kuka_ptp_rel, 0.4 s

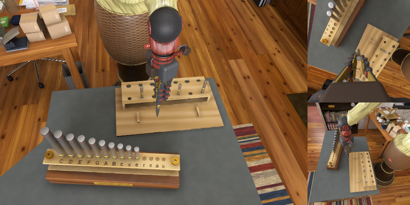R joints 19 23 28 77 0 52 68, 636 -211 266, -1 1 -100, -100 -5 1, 14. Torso joints 310. Camera 1012 -478 860, -49 32 -81, 52 85 2

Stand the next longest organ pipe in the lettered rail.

PTP_REL {A1 3.62, A2 15.29, A3 -8.00, A4 -17.93, A5 0.23, A6 10.74, A7 11.41}
GRIP(0.0)
